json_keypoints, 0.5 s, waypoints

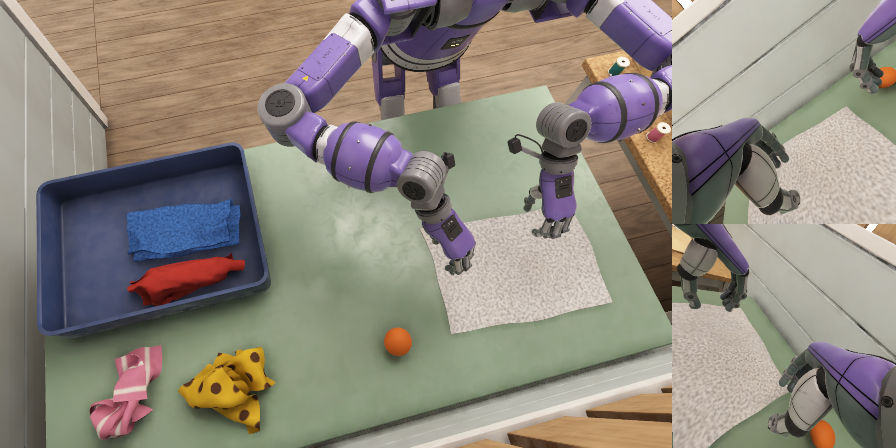R 533 -190 160, 0 0 -100, 87 49 0, 40, tips 15 19 125, 21 74 125, 4 75 125, -13 76 121. L 514 12 160, 0 0 -100, -100 0 0, 40, tips 15 -19 124, 21 -74 125, 4 -75 125, -12 -75 122. Base. Camera 759 -491 1040, -36 10 -93, 25 97 1
{"right": {"points": [532.7, -190.7, 279.8, 506.7, -204.8, 159.7, 559.2, -175.5, 160.0], "thumb": [14.9, 19.3, 124.7], "index": [20.9, 74.3, 125.2], "middle": [3.8, 74.6, 125.1], "ring": [-12.6, 75.6, 121.4]}, "left": {"points": [514.3, 12.3, 280.1, 484.0, 12.4, 160.1, 544.1, 12.2, 160.0], "thumb": [15.2, -19.3, 123.9], "index": [20.6, -74.3, 125.2], "middle": [4.0, -74.6, 125.0], "ring": [-12.3, -75.2, 122.0]}, "base": [0.0, 0.0, 0.000]}

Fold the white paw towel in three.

{"right": {"points": [633.4, -177.5, 239.6, 610.1, -185.8, 119.6, 656.0, -168.7, 119.5], "thumb": [15.5, 22.3, 125.2], "index": [20.9, 71.1, 125.7], "middle": [4.0, 71.2, 125.6], "ring": [-12.6, 72.0, 121.4]}, "left": {"points": [486.2, -45.0, 244.0, 463.3, -43.1, 124.0, 508.6, -46.6, 123.9], "thumb": [15.4, -30.5, 123.0], "index": [20.6, -66.5, 125.1], "middle": [4.0, -69.2, 125.0], "ring": [-12.3, -70.8, 122.0]}, "base": [0.0, 0.1, 0.000]}
